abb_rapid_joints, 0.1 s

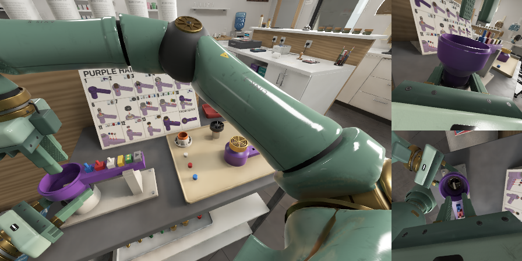R joints 128 1 -99 71 -100 110 -37, 530 37 171, -1 0 -100, 93 -36 -1, 25. L joints 42 41 -42 115 101 -29 145, 532 43 66, 40 -91 -8, -92 -40 0, 53. Torso joints 205. Base. Head -42 39. Camera 191 -56 410, 58 -52 -62, -67 -75 0
T_ROB_R: MoveAbsJ [128.2,1.5,-98.7,70.9,-100.3,110.4,-36.8], vmax, fine, tool0;
T_ROB_R: g_MoveTo 25.0;
T_ROB_L: MoveAbsJ [42.4,41.0,-42.1,114.5,101.4,-29.4,144.9], vmax, fine, tool0;
T_ROB_L: g_MoveTo 52.9;
Set_torso [205.4];
Set_base [0.0,0.0,0.0];
Set_head [-41.8,38.6];

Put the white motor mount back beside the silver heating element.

T_ROB_R: MoveAbsJ [130.4,8.5,-99.3,76.3,-99.8,111.5,-39.1], vmax, fine, tool0;
T_ROB_R: g_MoveTo 33.5;
T_ROB_L: MoveAbsJ [42.5,41.3,-42.2,114.5,101.5,-29.8,144.8], vmax, fine, tool0;
T_ROB_L: g_MoveTo 43.8;
Set_base [0.1,-0.1,0.0];
Set_head [-41.7,38.6];
